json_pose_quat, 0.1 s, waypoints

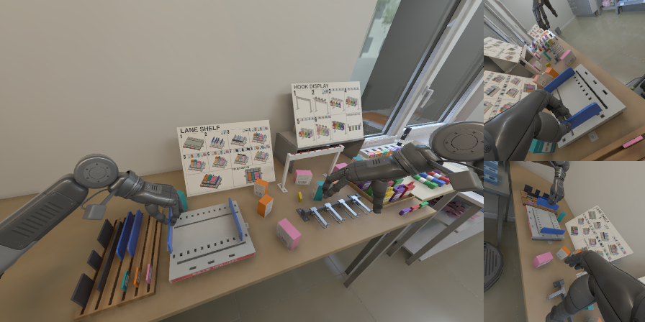R 296 -397 211, 0 0 -100, 71 71 0, 96, tips 15 -12 123, 21 106 124, 4 106 125, -13 107 122, -28 104 102. L 451 74 119, 0 0 -100, 0 100 0, 0, tips 15 -40 124, 24 -54 125, 6 -54 125, -10 -43 56, -22 -41 51. Base. Head -18 31. Camera 107 -29 530, 79 -27 -56, -31 -95 2
{"right": {"position": [0.296, -0.397, 0.211], "rotation": [0.002, 0.383, 0.924, -0.002], "gripper": 0.096, "thumb": [0.015, -0.012, 0.123], "index": [0.021, 0.106, 0.124], "middle": [0.004, 0.106, 0.125], "ring": [-0.013, 0.107, 0.122], "little": [-0.028, 0.104, 0.102]}, "left": {"position": [0.451, 0.074, 0.119], "rotation": [0.001, 0.000, -1.000, -0.002], "gripper": 0.000, "thumb": [0.015, -0.040, 0.124], "index": [0.024, -0.054, 0.125], "middle": [0.006, -0.054, 0.125], "ring": [-0.010, -0.043, 0.056], "little": [-0.022, -0.041, 0.051]}, "base": [0.000, 0.000, 0.000], "head": [-0.315, 0.534]}

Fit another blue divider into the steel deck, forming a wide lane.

{"right": {"position": [0.296, -0.396, 0.211], "rotation": [0.001, 0.383, 0.924, -0.002]}, "left": {"position": [0.447, -0.044, 0.105], "rotation": [0.001, -0.004, -1.000, 0.000], "thumb": [0.018, -0.060, 0.115], "index": [0.022, -0.043, 0.120], "middle": [0.005, -0.043, 0.120], "little": [-0.021, -0.040, 0.053]}}
